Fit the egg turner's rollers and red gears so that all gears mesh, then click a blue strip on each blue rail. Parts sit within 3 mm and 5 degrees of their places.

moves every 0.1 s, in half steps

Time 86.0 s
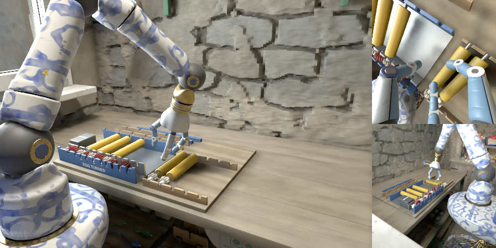C519 R483588454465592520580540455057t500463647i531518647m469518646e444481419

R584500449
R574502454498502499500
R553508467
R526518485
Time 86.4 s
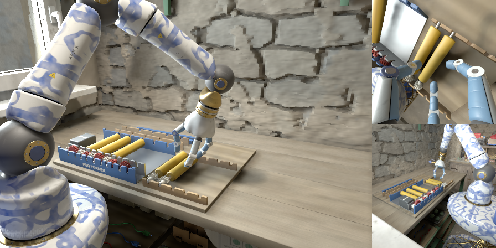C519 R498588445466592520580540455057t500463647i531518647m469518646e454486420

R505520496501500498500
hold
hold
hold
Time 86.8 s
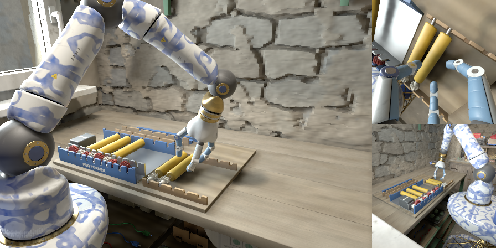C519 R499591444466592520580539455057t500463647i531518647m469518646e455487420

hold
R500500500
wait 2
R495516504
R489532510
R489532510
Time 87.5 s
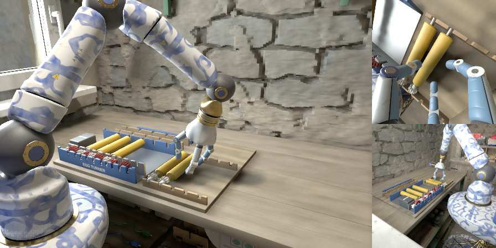C519 R498595445466592520580539455057t500463647i531518647m469518646e456488421

R491524506
R495514504
hold
hold
Rt500503500i498499500m502499500
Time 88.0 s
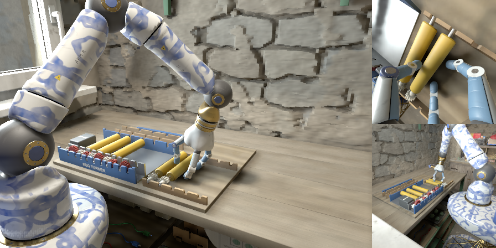C519 R497598446466592521580539455057t500463647i531518647m469518646e456489423

Rt500505500i496497500m504498500
Rt500505500
Rt500502500i496498500m504498500
Rt500499500i495498500m504498500
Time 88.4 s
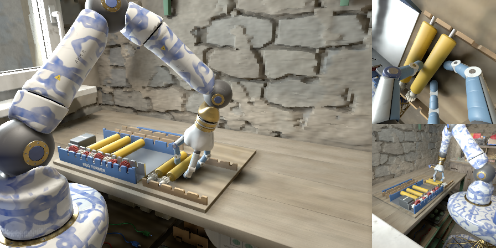C519 R497598446466592521580539455047t500467647i527515647m473515646e456489423

Ri496498500
Ri496497500m504498501
Ri496497500
Ri496498500m504498500
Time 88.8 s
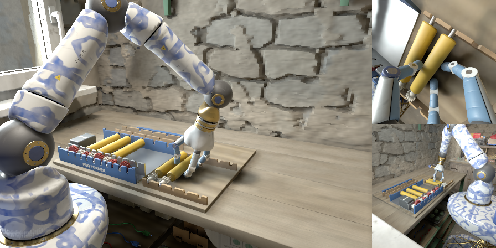C519 R497598446466592521580539455042t500466647i522513647m477513647e456489423

Ri495498500m505497500
Ri495498500m505497500
Ri496497500m505497500
Ri496497500m505497500
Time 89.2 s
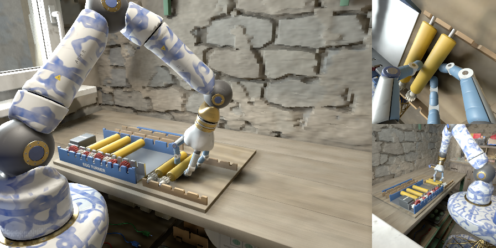C519 R497598446466592521580539455033t500466647i517510647m483510647e456489423

Ri495497500m505497500
Ri495497500m505497500
Ri495497500m506497500
Ri494496499m501499499
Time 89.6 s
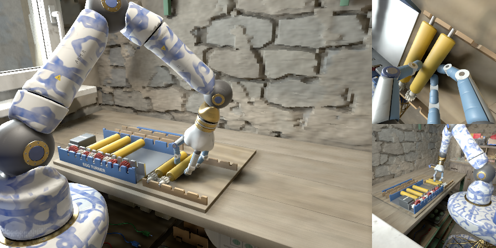C519 R497598446466592521580539455027t500465647i513508648m488508648e456489423

Ri494496499
Ri494495499
Ri494495499
Rm501499500
Rt500507498i490493493m508495496
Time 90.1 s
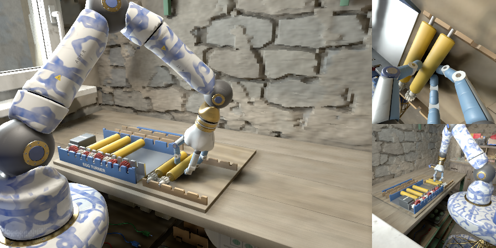C519 R498598446466592521580539454026t500465647i509507649m487508647e456489423

Rt500513496i484489488m514491492
Rt500518494i481486484m518489488
Ri485487488m513490491
Ri486487490
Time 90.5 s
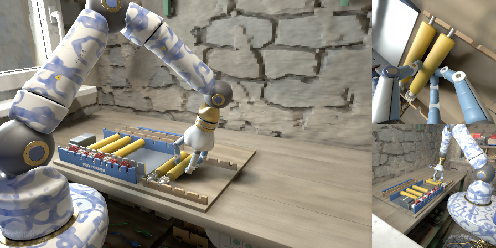C519 R497598446466592520580539455018t500466646i504506645m492506644e456489423

Rt500517494i487487490
hold
hold
R498476499
R497450501
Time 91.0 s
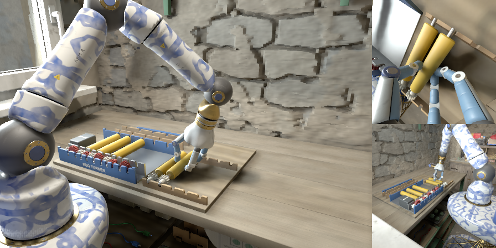C519 R497595446466592520580539455018t500467646i504506646m492506644e455488422

R490436505t500516495i484487488m514490491
R480436513
R455454526
R430478541
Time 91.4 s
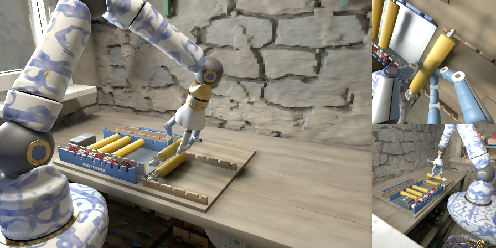C519 R492584449467592521580539455018t500466646i504506646m493506645e447481417

R419494550
R419498550e453484499
R417498549
R418500548
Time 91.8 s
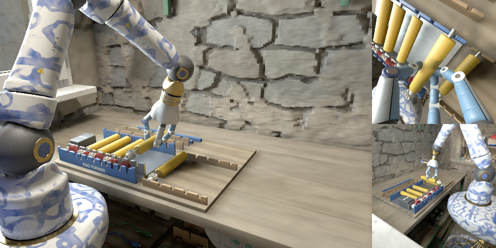C519 R471583462467592520580539454018t500466646i504506646m493506645e437477416

R431506542
R447514533
R468518520
R487520506
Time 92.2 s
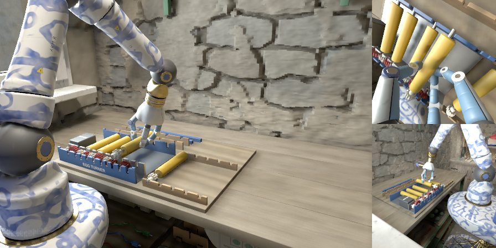C519 R461587468466592520580539454018t500466647i504506646m493505645e432476417

R497512501
hold
hold
hold
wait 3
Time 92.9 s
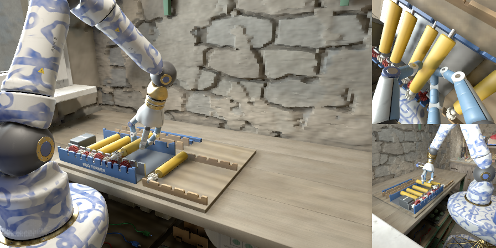C519 R461588468466592520580539454018t500466647i504506646m493506645e433477417

R500510500
R501522498499498502500
R501524498
R500520500
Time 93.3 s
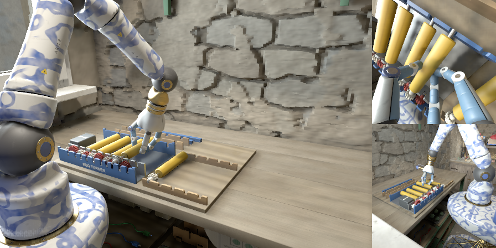C519 R461592467465592520580540455018t500466647i504506646m493506645e434479420

R498518499
R500516500t500513496i489490492m511493493
R500510500t500504499i496496498m504498498
Rt500499500i501500500m499500500
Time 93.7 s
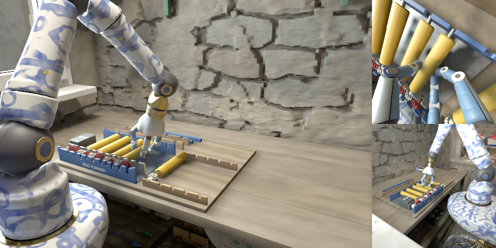C519 R461595467465592520580540455019t500465647i505506646m492506645e435480422

Rt500499500i501500500m499500500
R500500500t500499500i501501500m498501500
Rt500498500i502501500
Rt500495499i507503499m493504500
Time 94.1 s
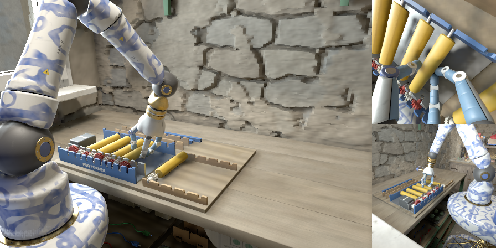C519 R461595467465592520580540455024t500463647i506508646m490507645e435480422

Rt500489500i520508499m481510501
Rt500491500i523510500m480510501
Rt500496500i519508501
R504490498t500501500i510505501
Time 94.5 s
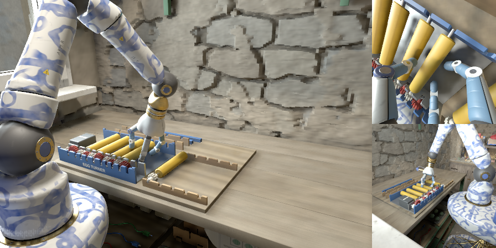C519 R461595467465592520580540455060t500454647i529517646m471517646e435480422

R513468491t500503500
R531458481t500504500
R557472465t500504500
R580488451t500505500m499500501
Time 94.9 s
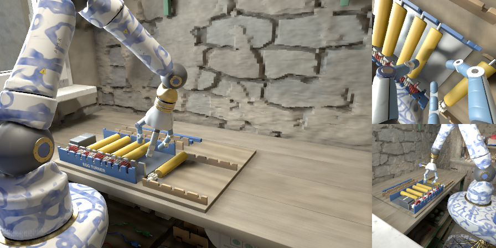C519 R471588462466592520580540455060t500458647i531518647m469518646e437478418

R588496447500502500500t500505500
R585500447t500504500
R577502452
R561508463
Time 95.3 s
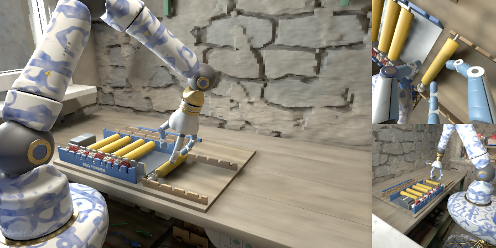C519 R489588451466592520580540454057t500463647i531518647m468518647e446482419

R531516481
R509520496
R500512500
hold
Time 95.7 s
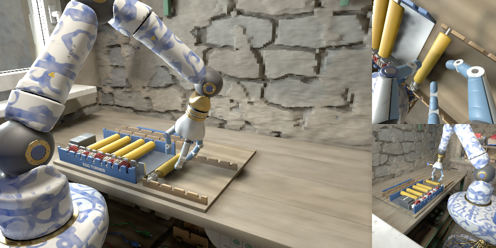C519 R491591449466592520580540454057t500463647i531518647m468518647e450484420

hold
hold
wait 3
R494516506e499506513
R489530510
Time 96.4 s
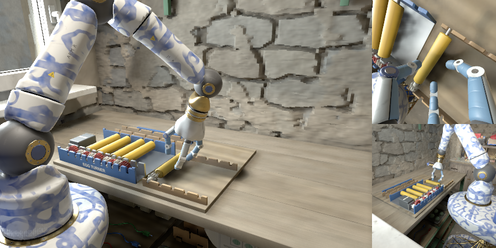C519 R490593450466592520580540454057t500463647i531518647m468518647e450485421

R489530510
R492524505501500498500
R494514501
hold
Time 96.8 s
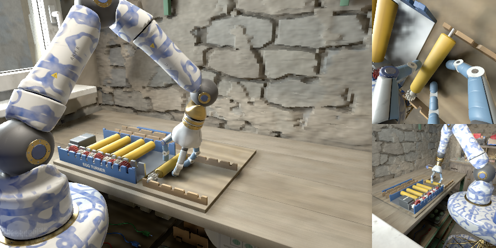C519 R489598451466592520580539455057t500463647i531518647m469518647e451486423

Rm500501500
Rt500503500i498498500m503499500
Rt500505500i496497500m505498500
Rt500505500i496497500
Rt500501500i496498500m504498500
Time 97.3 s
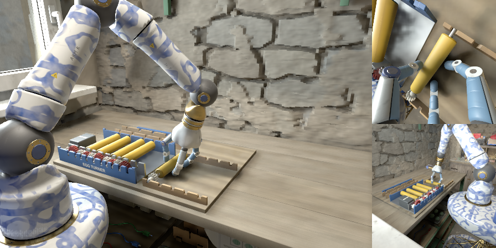C519 R488598451466592520580539455049t500467647i528516647m473516647e451486423

Rt500499500i496498500m504497500
Ri496498500m504497500
Ri496497500m504497500
Ri496497500m505498500
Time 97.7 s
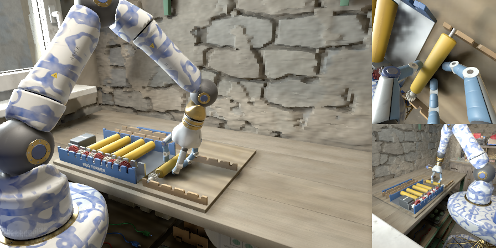C519 R489598451466592521580539455043t500466647i523513647m477513647e451486423

Ri496498500m505498500
Ri495498500m505498500
Ri495498500m504497500
Ri496497500m504497500
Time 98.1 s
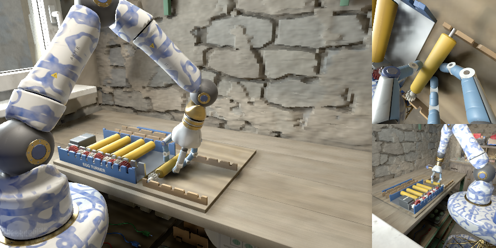C519 R489598451466592521580539455035t500466647i518511647m483510647e451486423

Ri496497500m505497500
Ri495497500m505497500
Ri495497500m505497500
Ri495497500m500500499
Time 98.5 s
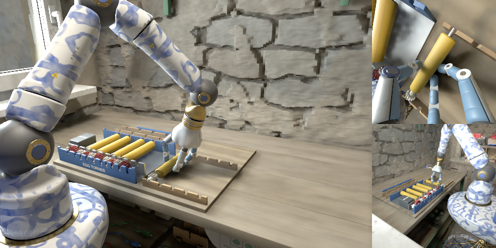C519 R489598451466592521580539455029t500465647i515509647m486508647e451486423

Ri494496499
Ri494496499
Ri494495499
Ri494495499
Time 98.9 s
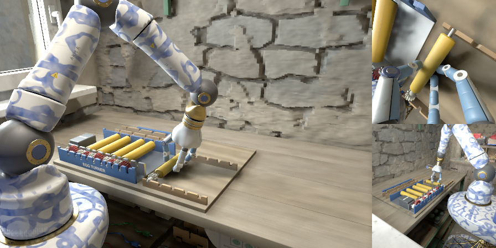C519 R489598451467592521580539455027t500465647i511508648m486508646e451486423

hold
Rt500507498i490493494m507496497
Rt500513496i484489488m514492492
Rt500517494i480486484m517490489
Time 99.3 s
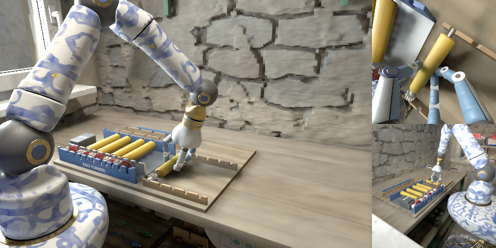C519 R489598451467592521580539455019t500467646i504506646m492506644e451486423

Rm513491491
Rt500516495i484487488
Rm512491492
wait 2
R499470502
R496442502
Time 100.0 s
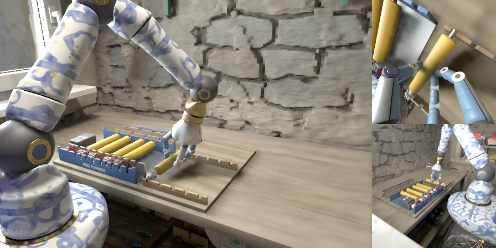C519 R489596451466592521580539455018t500467646i504506646m492506643e450485422

R476436511
R458444526
R440466535
R432492540
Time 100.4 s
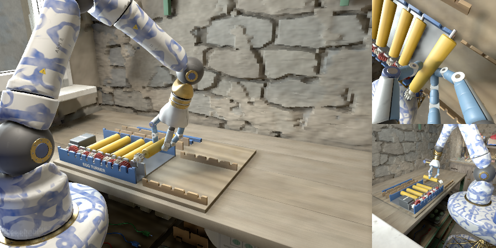C519 R478584457467592521580539455018t500467646i503506646m492506643e441478417

R451512529
R478520512
R493514503
R500506500500502500500
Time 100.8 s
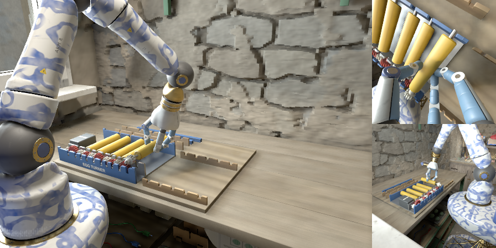C519 R473588460467592520580539454018t500467646i503506646m492506643e438478418

R500500500
hold
hold
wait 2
R503506499499496502500
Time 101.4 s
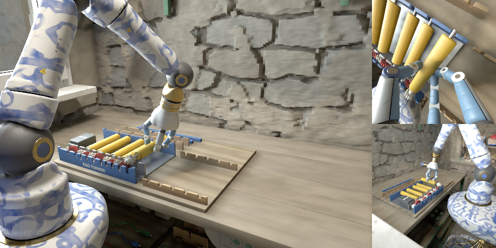C519 R473588460467592521580539454018t500467646i503506646m492506643e438478418

R503516499498492503500
R502520501499494502500
R500522500500496500500
R498520499
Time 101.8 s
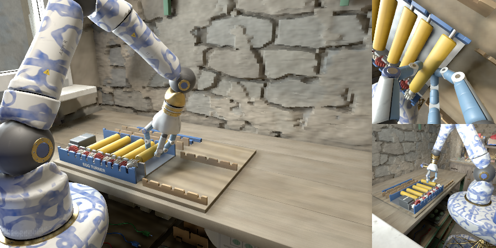C519 R473592460465592518581540457018t500467646i503506646m492506643e441481421

R500518500t500513496i489490491m509493494
R500512500t500504499i496496497m503498498
R500506500t500499500i501500500m499500500
Rt500499500i501500500m499501500
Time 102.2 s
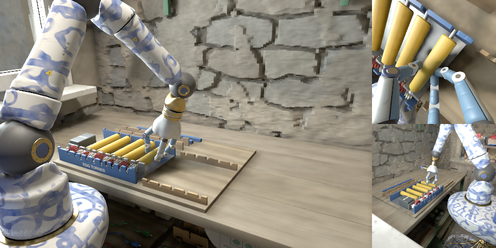C519 R473595460465592518581540457020t500466647i504507646m491506644e442482422

Rt500498500i501500500m498501500
Rt500498500i502501500m498501500
Rt500495500i507503500m493504501
Rt500490500i520508499m482509502
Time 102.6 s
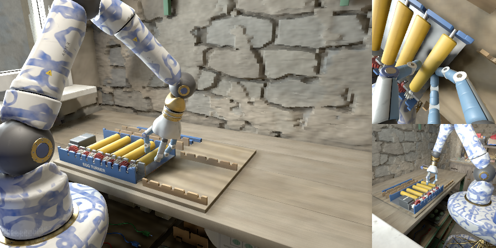C519 R473595460465592518581540457026t500462647i507509646m488508644e442482422

Ri524510500m482509502
Rt500496500i520508501m486507502
Rt500501500i511504501
Rt500503500
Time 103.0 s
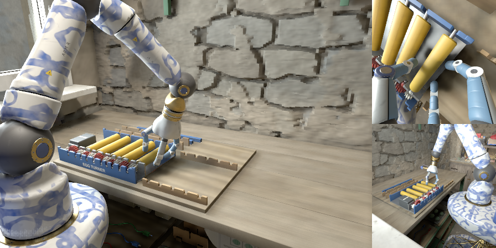C519 R473595460465592518581540457060t500455647i530518647m470517647e442482422

Rt500504500m498501500
Rt500504500
Rt500505500
Rt500505500
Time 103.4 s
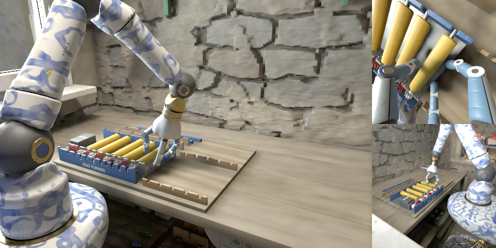C519 R473595460465592518581540457059t500460647i531518647m469518647e442482422

hold
hold
hold
R511474497498500499500
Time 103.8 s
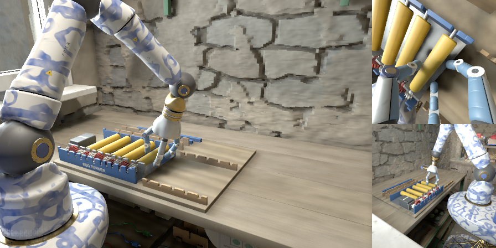C519 R474594460465592518581539457057t500464647i532518647m469518647e442482422

R524452503496500495500
R535462531492502483500
R543484563485502472500e474518541
R548496577481502467500
